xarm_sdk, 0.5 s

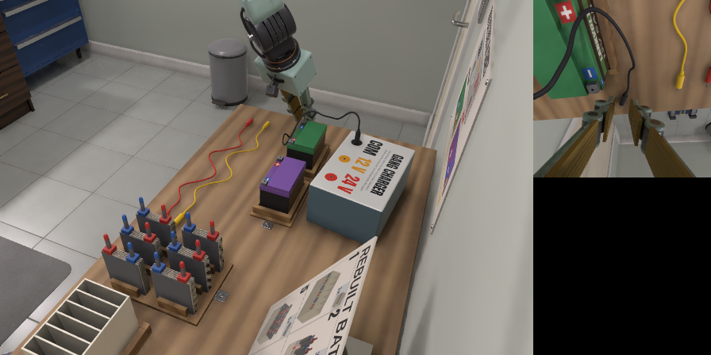R 864 -490 65, 45 -14 -88, 30 95 0, 27. Base. Camera -142 -784 715, 71 28 -64, 38 -92 2
arm.set_servo_cartesian([864.3, -490.0, 65.4, 179.7, 27.8, 162.5])
arm.set_gripper_position(130)
base.move(0.0, 0.0, 0.0)

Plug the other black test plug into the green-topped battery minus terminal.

arm.set_servo_cartesian([885.5, -492.1, 31.1, 180.3, 28.2, 158.7])
